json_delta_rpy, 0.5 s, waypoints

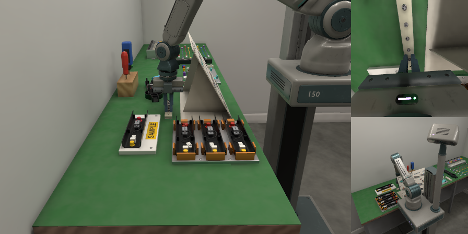R -43 -514 25, 0 -1 -100, -2 100 -1, 8. Base. Camera 995 -457 446, -91 -3 -40, -2 100 -1

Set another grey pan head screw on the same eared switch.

{"arm": {"position": {"x": 4.9, "y": 0.1, "z": 30.7}, "grip": 0.00}}
